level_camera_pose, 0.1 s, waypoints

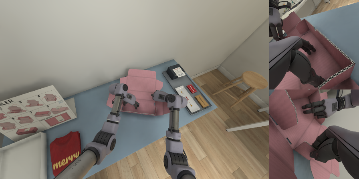R 172 729 359, 1 79 61, -99 -6 8, 0, tips 14 42 124, 21 54 125, 5 54 125, -12 42 57, -27 39 52. L -34 777 292, -2 100 -4, -97 -1 22, 84, tips 15 2 124, 25 -96 125, 5 -97 125, -11 -40 66, -27 -38 59. Base. Camera 795, 0 87 50, 100 0 0
R543682340501579561401494508000t500500500i500500500m500500500r500500500l500500500 L492694323498600496403499522084t500500500i500500500m500500500r500500500l500500500 B500500500

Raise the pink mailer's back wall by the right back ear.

R543683336502572569400495507000t507533482i499483492m500483490 L491698321494600494402495521089t500501500m500490502r500500499
